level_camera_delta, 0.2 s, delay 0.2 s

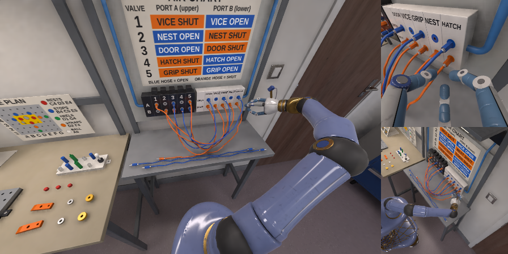R 339 393 634, -67 40 62, 73 51 46, 23, tips 0 -23 147, 15 9 147, -15 9 147. Base. Head -10 41. Camera 617, 0 66 75, 100 0 0

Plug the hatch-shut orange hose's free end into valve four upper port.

R528483474500500500497t500505500i500500500m500500500 B500500500
